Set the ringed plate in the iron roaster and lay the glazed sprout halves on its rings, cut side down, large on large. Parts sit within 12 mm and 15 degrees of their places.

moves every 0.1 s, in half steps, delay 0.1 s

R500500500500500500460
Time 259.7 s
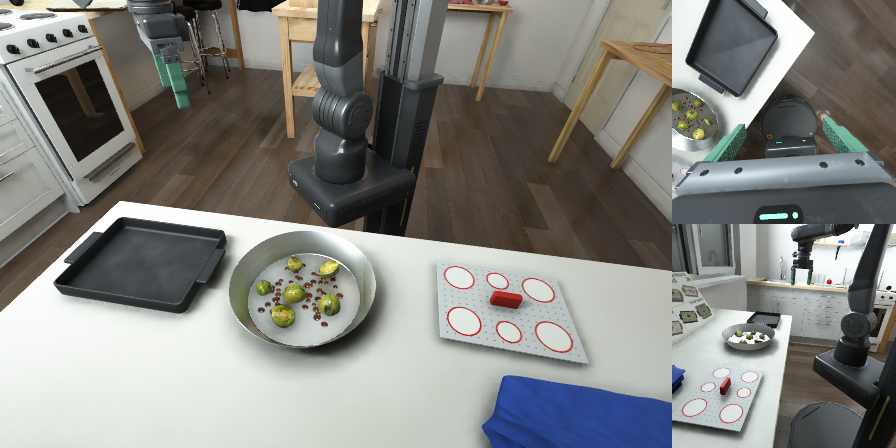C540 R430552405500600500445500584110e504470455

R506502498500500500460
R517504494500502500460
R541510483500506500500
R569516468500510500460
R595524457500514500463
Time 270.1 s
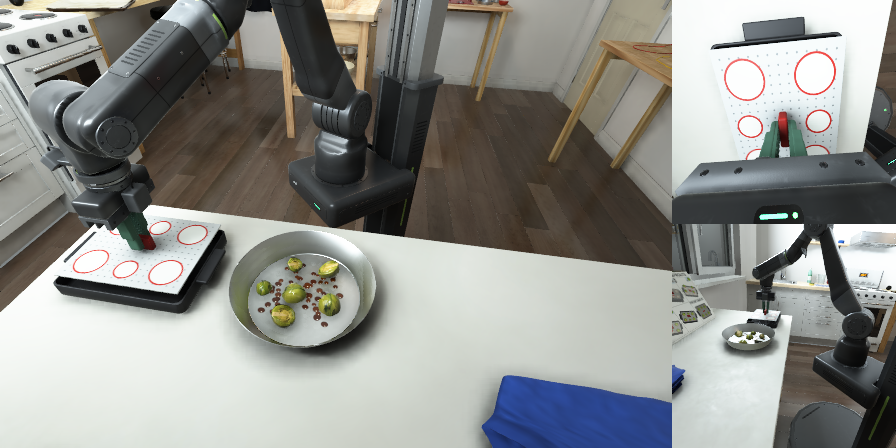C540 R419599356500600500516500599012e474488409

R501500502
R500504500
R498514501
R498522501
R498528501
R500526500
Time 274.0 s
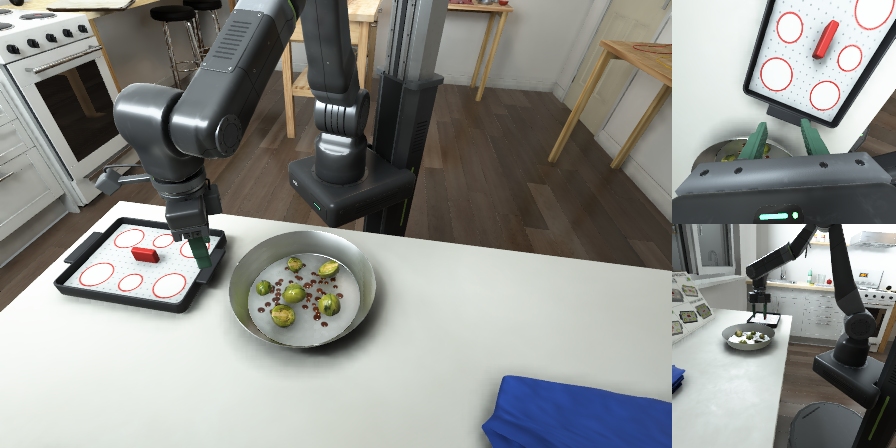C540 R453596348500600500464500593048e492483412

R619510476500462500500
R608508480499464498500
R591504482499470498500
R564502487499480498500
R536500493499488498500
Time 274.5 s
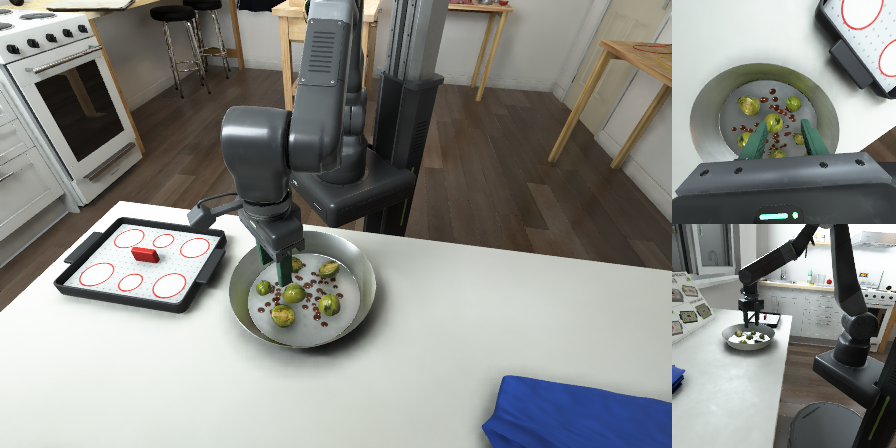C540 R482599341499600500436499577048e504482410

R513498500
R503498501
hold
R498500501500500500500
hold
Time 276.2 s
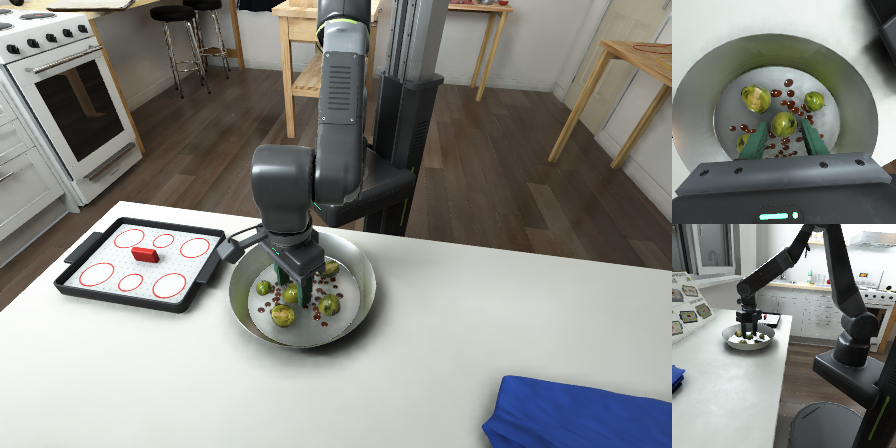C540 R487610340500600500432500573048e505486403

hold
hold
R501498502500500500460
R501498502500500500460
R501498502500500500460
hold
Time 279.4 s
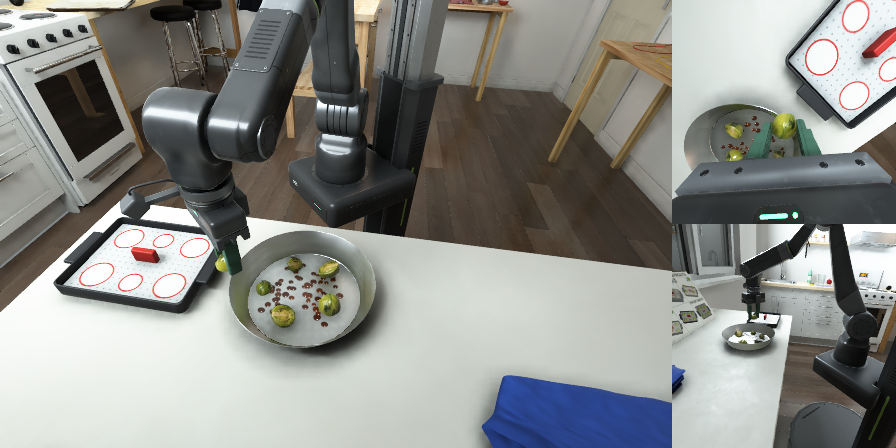C540 R458594342501600500437500578035e494483410

R370510511499506503500
R371514513500506500500
R373516513500506500500
R374518512499506503500
R383518511499506503500
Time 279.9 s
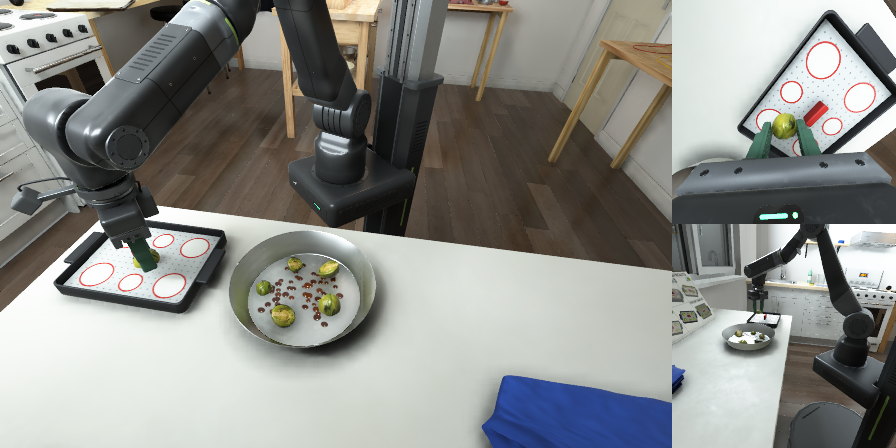C540 R423598345501600500442501582035e476491404

R399516509
R431510508501504502500
R462504506
R486500503
hold
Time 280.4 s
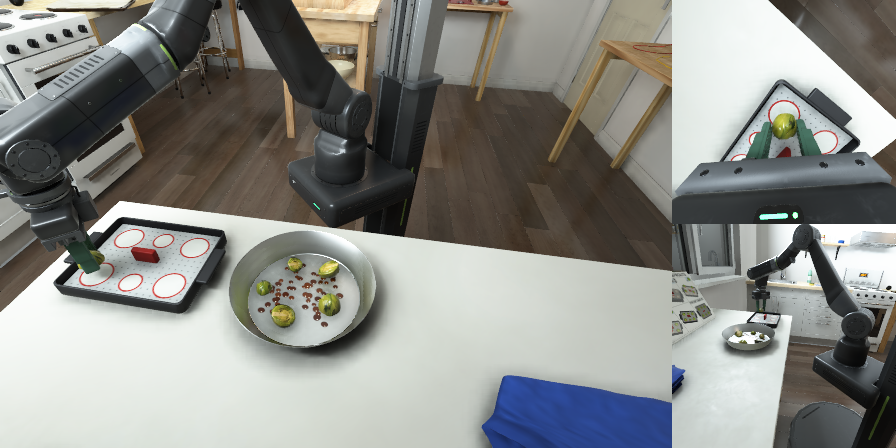C540 R400601347500600500445500584035e463499401

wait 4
R502496499
hold
hold
hold
R501506502
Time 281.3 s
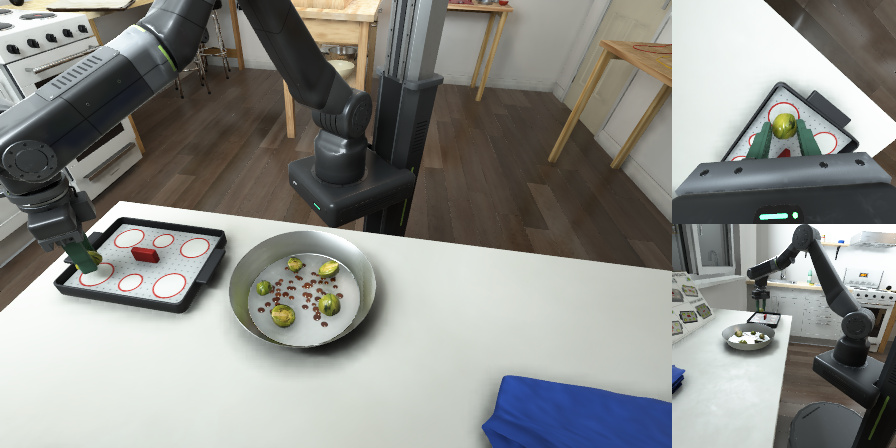C540 R400601347500600500445500584035e462499401

R501514502
R501524502
R501530502
R501526502
R501514502500500500513
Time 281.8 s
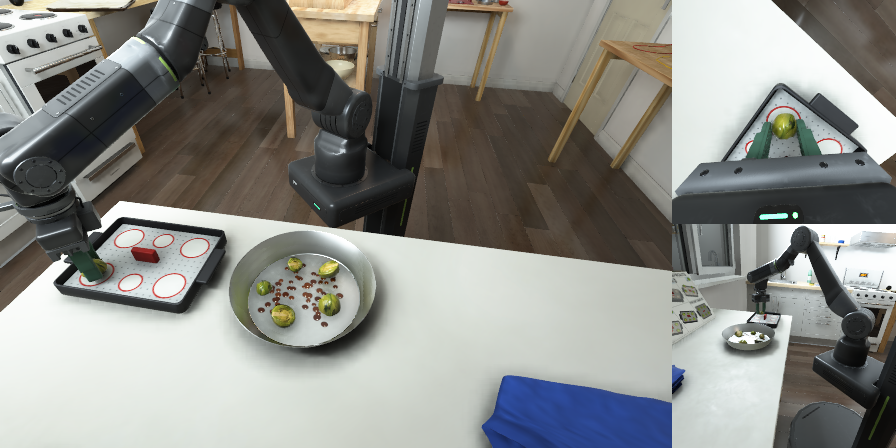C540 R400607347500600500445500584035e461502399

R501504502
R501500502
hold
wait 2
R501494502
R503490501
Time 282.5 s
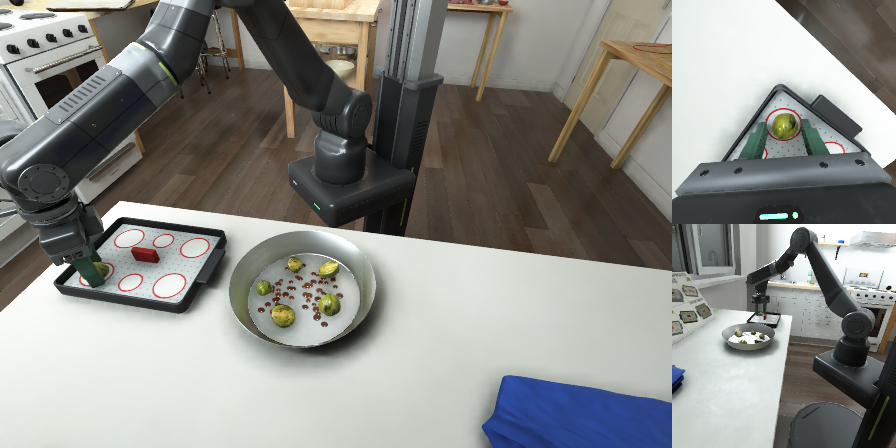C540 R400608347500600501445500584048e461502399

R507476502500498500500
R517464500500496500500
R542452498498492501500
R568450494500490500500
R595460491500488500500
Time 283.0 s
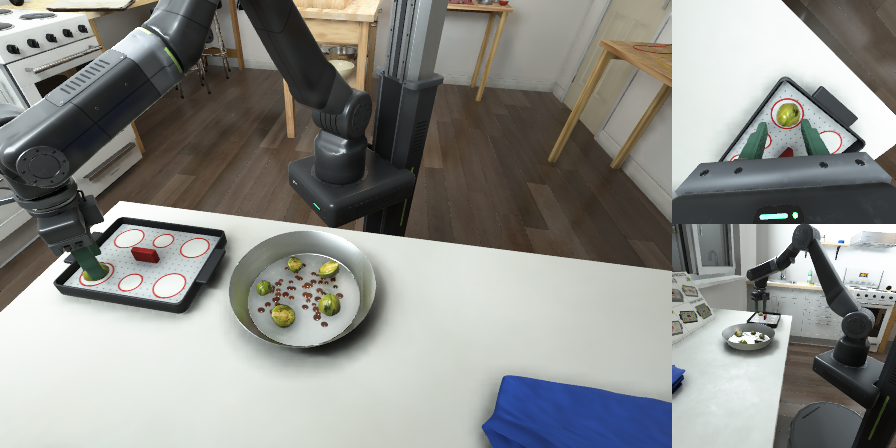C540 R404601347500600500443500582048e465498401

R610474487500486500500
R621486488499486498500
R626496488499488498500
R626502488500490500500
R626504488500490500500
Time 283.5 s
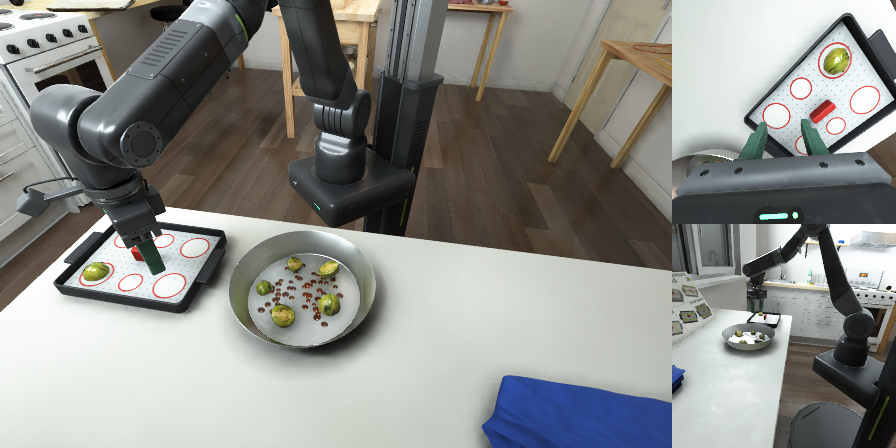C540 R433595343500600500434500575048e482488406

R624506489499490498500
R624506489499490498500
R624506489499490498500
R626508488499490498500
R626506488500490500500
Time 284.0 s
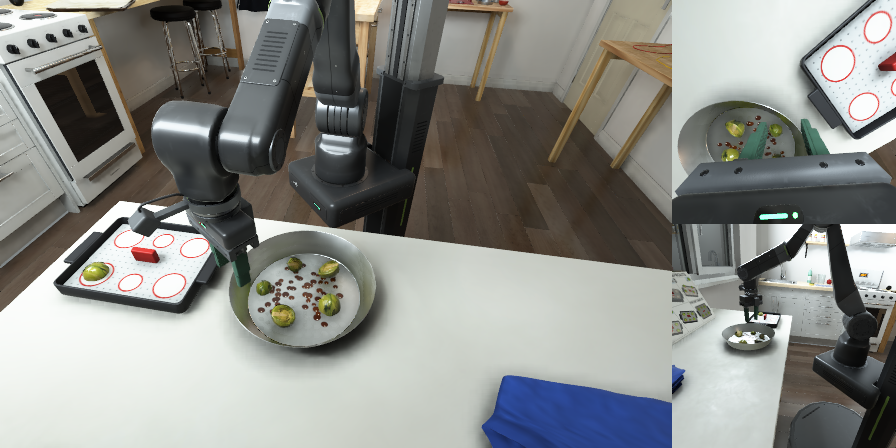C540 R470598339500600500426500568048e500484408

R621504488500490500500
R612502491499490498500
R597500492499490498500
R566500495
R535500498499496498500
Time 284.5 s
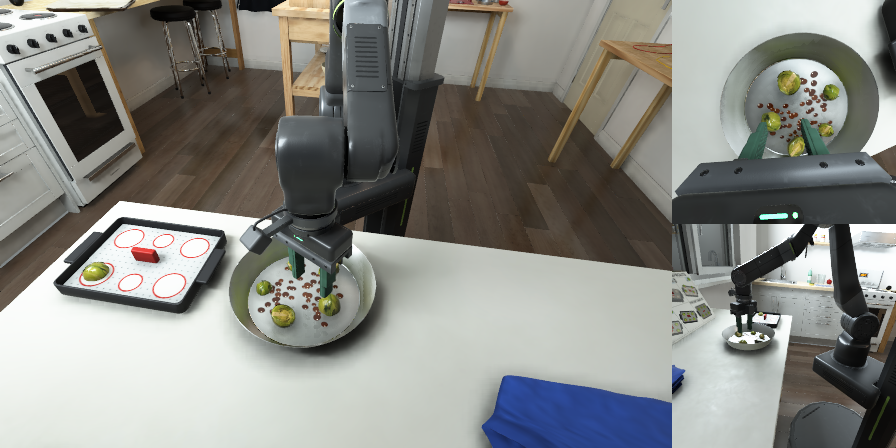C540 R497599336499600500421500561048e510483408

R513498500
hold
R500498500
hold
hold
hold
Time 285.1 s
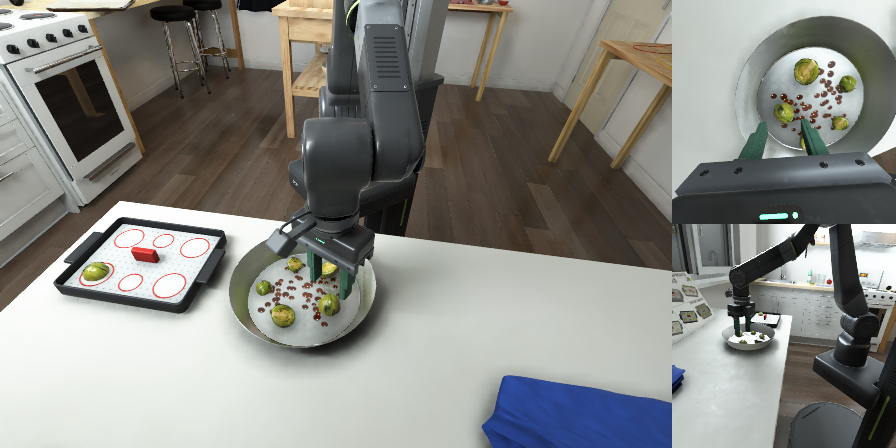C540 R502599335500600500420500560048e512483408

hold
hold
R497500503
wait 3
R500504500
R500514500
R499528503
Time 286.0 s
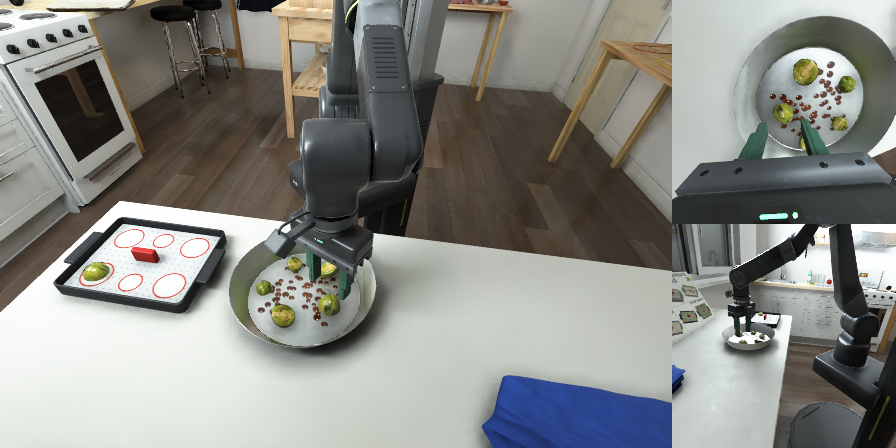C540 R502599335500600500420500560048e512483408

R499540503
R499544503
R501540502
R501526502500500500500
R501514502
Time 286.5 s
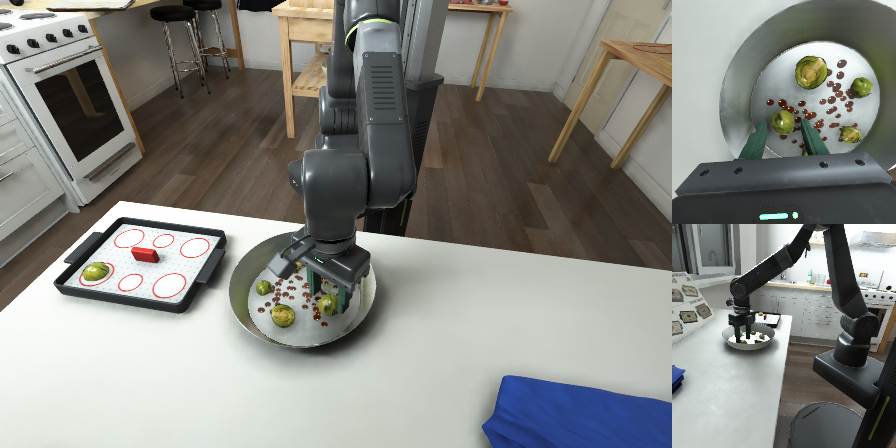C540 R502609335500600500420500560048e512487402

hold
R499500503
R499498503500500500460
R498498501500500500460
R500500500500500500460
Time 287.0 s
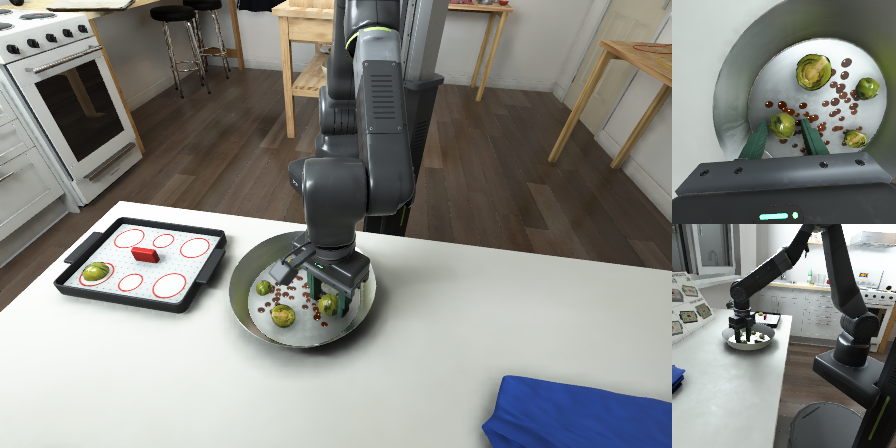C540 R502611335500600500420500560048e513487401

R501500502500500500460
R501500502500500500490
R501500502500500500490
R499500503500500500490
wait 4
R499490503
R497474503500502500500
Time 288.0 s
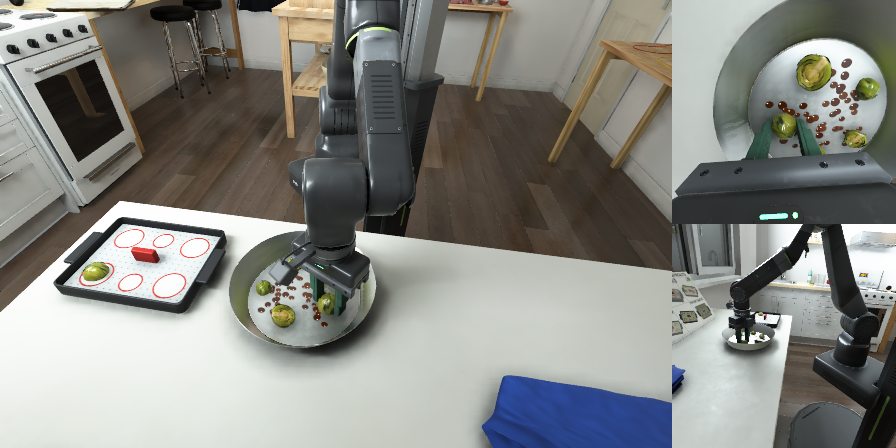C540 R502611335500600500420500560035e513488401

R487446505500504500500
R474424510500506500500
R449416519500508500500
R425424528500512500500
R404444535500512500500
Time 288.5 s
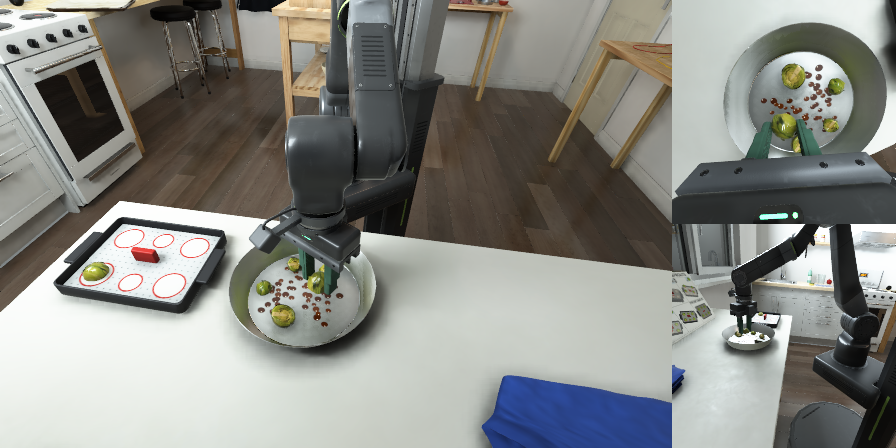C540 R496597337500600500423500563035e509482410

R390462538500512500500
R383480541501512502500
R381490541501510502500
R380500544501510502500
R380506544501510502500
